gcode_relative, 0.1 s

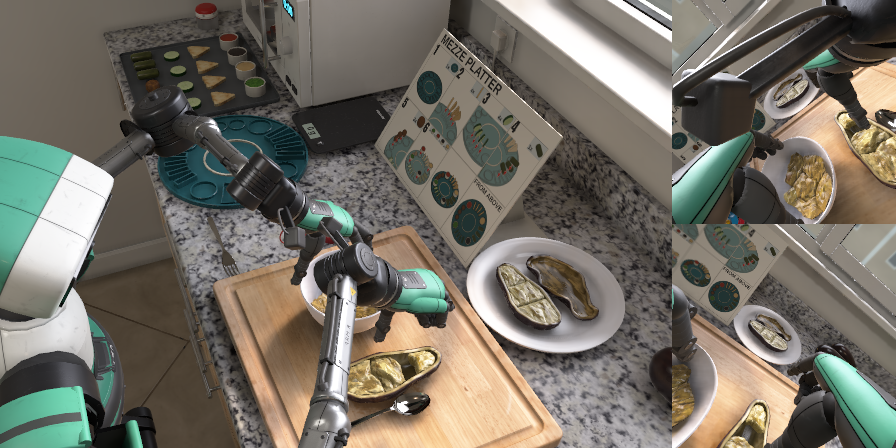R 563 -113 148, 11 4 -99, 99 2 11, 72, tips 15 -12 123, 15 105 124, 6 44 75, -10 40 66, -21 39 59. L 481 15 170, 0 0 -100, -100 0 0, 96, tips 15 12 123, 21 -106 124, 4 -106 125, -13 -107 122, -28 -104 102. Base. Camera 191 -708 973, 28 68 -67, 92 -38 0

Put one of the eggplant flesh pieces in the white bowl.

T1 G91 G1 X0.6 Y-1.6 Z1.2 A-0.2 B-0.2 C-0.6 S71.6
